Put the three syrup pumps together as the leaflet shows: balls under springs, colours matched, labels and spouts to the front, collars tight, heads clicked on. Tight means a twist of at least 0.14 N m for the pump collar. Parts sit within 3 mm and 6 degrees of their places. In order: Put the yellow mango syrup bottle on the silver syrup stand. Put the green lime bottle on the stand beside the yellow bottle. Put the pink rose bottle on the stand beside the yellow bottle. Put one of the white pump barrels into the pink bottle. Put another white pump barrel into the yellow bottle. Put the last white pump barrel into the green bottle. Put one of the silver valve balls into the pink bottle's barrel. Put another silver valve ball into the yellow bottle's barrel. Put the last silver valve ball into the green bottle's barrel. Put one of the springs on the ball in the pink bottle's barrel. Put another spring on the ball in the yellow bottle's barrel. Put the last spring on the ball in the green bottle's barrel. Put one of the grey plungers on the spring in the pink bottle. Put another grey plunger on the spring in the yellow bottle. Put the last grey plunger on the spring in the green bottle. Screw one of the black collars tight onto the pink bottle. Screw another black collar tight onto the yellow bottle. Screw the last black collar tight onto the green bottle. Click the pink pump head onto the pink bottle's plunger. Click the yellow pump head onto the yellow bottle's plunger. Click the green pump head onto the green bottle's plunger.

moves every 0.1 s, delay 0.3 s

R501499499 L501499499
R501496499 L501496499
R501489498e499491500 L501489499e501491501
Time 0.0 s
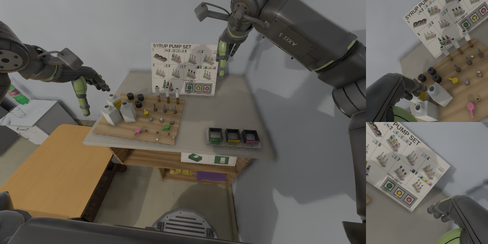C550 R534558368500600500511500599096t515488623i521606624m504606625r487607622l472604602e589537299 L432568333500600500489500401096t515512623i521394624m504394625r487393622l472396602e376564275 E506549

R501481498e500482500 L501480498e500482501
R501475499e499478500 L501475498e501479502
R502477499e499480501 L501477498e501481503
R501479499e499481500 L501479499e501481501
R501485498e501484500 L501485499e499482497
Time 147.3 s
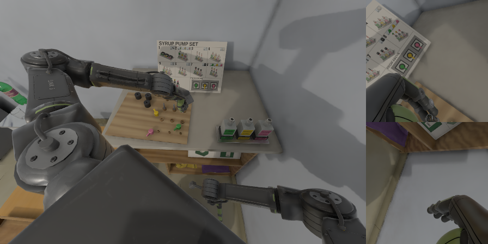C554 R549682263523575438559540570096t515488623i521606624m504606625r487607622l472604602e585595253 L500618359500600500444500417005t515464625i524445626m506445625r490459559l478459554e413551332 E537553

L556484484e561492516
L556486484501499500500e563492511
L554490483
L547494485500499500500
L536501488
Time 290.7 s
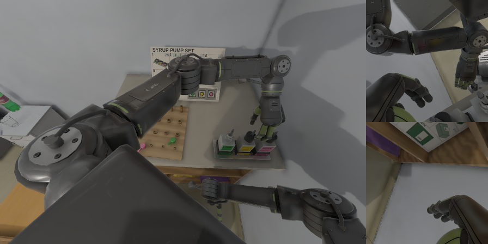C554 R549681263523575438559540570096t515488623i521606624m504606625r487607622l472604602e584595253 L570605322500600500496500600053t516487625i524420626m506419626r490459563l479460557e498555336 E537553

L452497522499468500500r500501501e426497511
L450499522499468500500e427494504
L448502523500468501500e427495496
L446504524500468501500e430498489
L445504525500468500500e430498481
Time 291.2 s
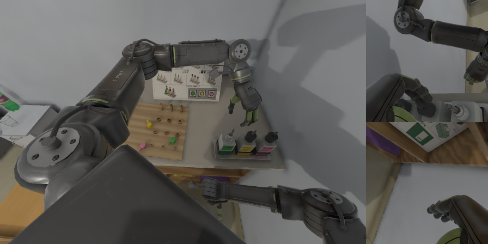C554 R549681263523575438559540570096t515488623i521606624m504606625r487607622l472604602e585595253 L550599332500600501442499582052t515487625i524420626m506420626r490459566l479461559e463552346 E537553

L445506525500468500500e436499476
L445506525500468500500e442499471
L445508525499469501500e447500468
L445509525500470501500e454498467
L446510525500470501500
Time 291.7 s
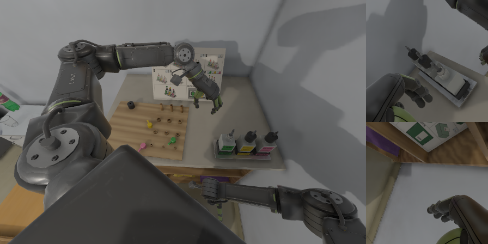C554 R549681263523575438559540570096t515488623i521606624m504606625r487607622l472604602e585595253 L523601345500600501408500539052t515487625i524420626m506420626r490460566l479461559e425550339 E537553

L446510525500470500500
L446510526500469500500
L446511525500469501500
L446512525501470501500
L446513525501469501500e483498477
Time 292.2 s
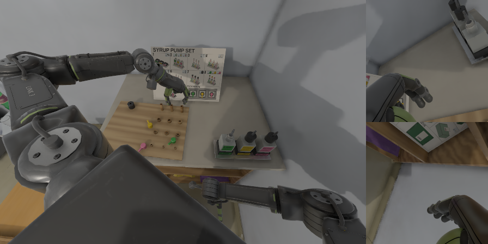C554 R549681263523575438559540570096t515488623i521606624m504606625r487607622l472604602e585595253 L490608361500600500403500475052t515487625i524420626m506420626r490460566l479461559e400550320 E537553

L446514525500469501500e487499480
L447515525500468500500e491499485
L447516525500468500500
L449518524500468501500
L451519523501468501500
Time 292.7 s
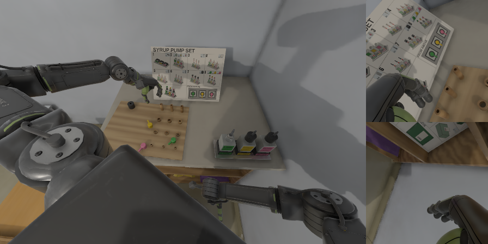C554 R550681263523575438559540570096t515488623i521606624m504606625r487607622l472604602e586595253 L460615375500600500433500426052t515487625i524420626m506420626r490460566l479461559e390548306 E537553

L455520521501468501500
L459521519500468500500
L468522515500470500500
L477522511500473501500
L488520505500482501500
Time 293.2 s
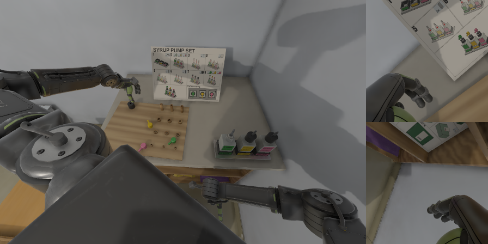C554 R550681263523575438559540570096t515488623i521606624m504606625r487607622l472604602e586595253 L432626388500600500488500401052t515487625i524420626m506420626r490460566l479461559e390548305 E537553

L497516501500491501500
L501509499501496501500
hold
L501498498500500500500
L500498499
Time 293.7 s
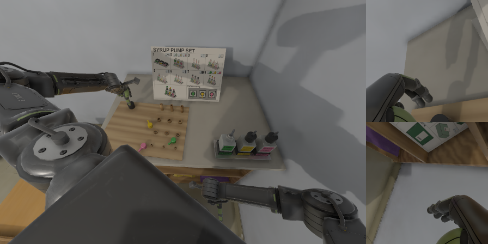C554 R550681263523575438559540570096t515488623i521606624m504606625r487607622l472604602e586595253 L421637394500600500527500404052t515487625i524420626m506420626r490460566l479461559e394550312 E537553

hold
L501500498t500495500i500505500m500506500
L501504496
L500509494t500495500i500505500m500506500
L500511495t500495500i500505500m500506500
